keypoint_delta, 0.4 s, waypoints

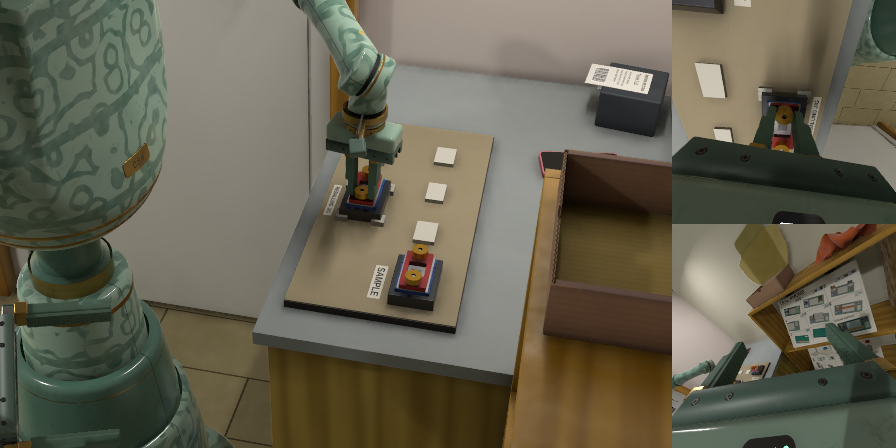R -205 687 659, 97 10 22, 17 37 -91, 110. L 48 1002 1374, -1 100 0, -93 0 37, 23. Base. Camera 1071, 0 62 79, 100 -1 0

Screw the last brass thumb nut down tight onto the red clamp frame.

R500500500 L500500500526501515472501486 B500500500
